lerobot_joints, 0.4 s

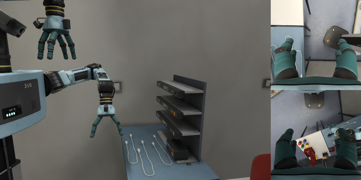R joints 152 6 -94 75 150 -107 -14, 277 32 575, 0 0 -100, 0 100 0, 112, tips 19 -66 131, 19 66 131, -19 66 131, -19 -66 131. L joints 117 68 -121 130 97 -60 81, 393 172 223, 14 -31 -94, -92 -39 -1, 112, tips 19 66 131, 19 -66 131, -19 -66 131, -19 66 131. Torso joints 802. Base. Camera 699 -502 564, -24 95 -18, 97 24 0
{"right_j1.pos": 152.1, "right_j2.pos": 6.3, "right_j3.pos": -93.9, "right_j4.pos": 74.8, "right_j5.pos": 150.4, "right_j6.pos": -107.0, "right_j7.pos": -13.8, "right_grip.pos": 100, "right_thumb_x.pos": 18.6, "right_thumb_y.pos": -65.9, "right_thumb_z.pos": 131.1, "right_index_x.pos": 18.6, "right_index_y.pos": 65.7, "right_index_z.pos": 131.2, "right_middle_x.pos": -18.6, "right_middle_y.pos": 65.7, "right_middle_z.pos": 131.2, "right_ring_x.pos": -18.6, "right_ring_y.pos": -65.7, "right_ring_z.pos": 131.2, "left_j1.pos": 117.2, "left_j2.pos": 68.3, "left_j3.pos": -121.5, "left_j4.pos": 129.9, "left_j5.pos": 96.9, "left_j6.pos": -59.8, "left_j7.pos": 80.5, "left_grip.pos": 100, "left_thumb_x.pos": 18.5, "left_thumb_y.pos": 66.1, "left_thumb_z.pos": 131.1, "left_index_x.pos": 18.6, "left_index_y.pos": -66.0, "left_index_z.pos": 131.1, "left_middle_x.pos": -18.6, "left_middle_y.pos": -66.0, "left_middle_z.pos": 131.1, "left_ring_x.pos": -18.6, "left_ring_y.pos": 66.1, "left_ring_z.pos": 131.0, "t1.pos": 802.0, "forward.pos": 0.0, "left.pos": 0.0, "turn_left.pos": 0.0}

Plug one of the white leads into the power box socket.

{"right_j1.pos": 152.2, "right_j2.pos": 6.1, "right_j3.pos": -93.9, "right_j4.pos": 74.7, "right_j5.pos": 150.4, "right_j6.pos": -107.0, "right_j7.pos": -13.8, "right_grip.pos": 100, "right_thumb_x.pos": 18.6, "right_thumb_y.pos": -65.8, "right_thumb_z.pos": 131.2, "right_index_x.pos": 18.6, "right_index_y.pos": 65.7, "right_index_z.pos": 131.2, "right_middle_x.pos": -18.6, "right_middle_y.pos": 65.7, "right_middle_z.pos": 131.2, "right_ring_x.pos": -18.6, "right_ring_y.pos": -65.7, "right_ring_z.pos": 131.2, "left_j1.pos": 117.2, "left_j2.pos": 68.6, "left_j3.pos": -121.5, "left_j4.pos": 130.1, "left_j5.pos": 96.9, "left_j6.pos": -59.8, "left_j7.pos": 80.4, "left_grip.pos": 100, "left_thumb_x.pos": 18.5, "left_thumb_y.pos": 66.1, "left_thumb_z.pos": 131.1, "left_index_x.pos": 18.6, "left_index_y.pos": -66.1, "left_index_z.pos": 131.0, "left_middle_x.pos": -18.6, "left_middle_y.pos": -66.1, "left_middle_z.pos": 131.0, "left_ring_x.pos": -18.6, "left_ring_y.pos": 66.1, "left_ring_z.pos": 131.0, "t1.pos": 801.9, "forward.pos": 73.8, "left.pos": 22.5, "turn_left.pos": 9.0}
